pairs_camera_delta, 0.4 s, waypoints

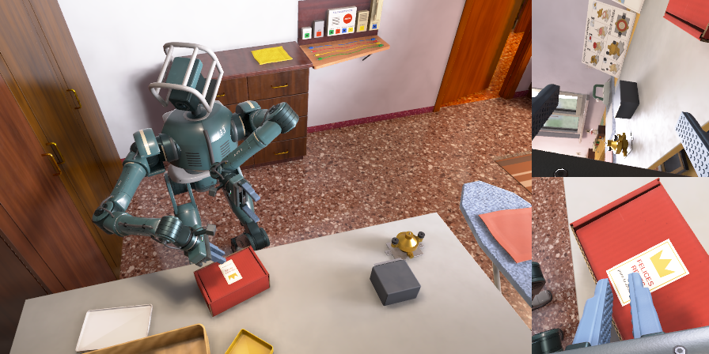R -139 246 1124, 59 50 63, 24 64 -73, 17. L -35 105 1220, 63 60 -50, -3 66 75, 110. Base. Camera 1836, -5 -75 -66

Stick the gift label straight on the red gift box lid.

R: position x=-63 y=-51 z=-17 rotation rx=-0.1 ry=+0.0 rz=+0.2 grip=+53 | L: position x=+0 y=+0 z=+0 rotation rx=+0.0 ry=+0.0 rz=+0.0 | base forward=+0 left=+0 turn_left=+0.0
